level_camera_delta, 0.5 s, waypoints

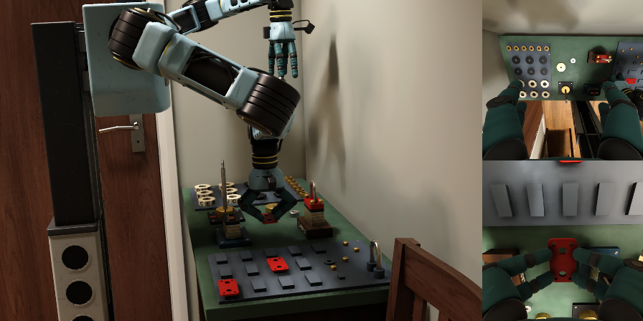R 41 443 1355, 1 100 0, -99 1 -14, 24, tips 19 -20 109, 19 20 109, -19 20 109, -19 -20 109. L 108 113 1636, 0 100 0, 14 0 -99, 112, tips 19 66 131, 19 -66 131, -19 -66 131, -19 66 131. Base. Camera 1305, -1 21 98, 100 5 0

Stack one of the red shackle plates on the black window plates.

R415469555500499501485t500506497i500491495m500491495r500509495 L500500501500500500500 B500500500
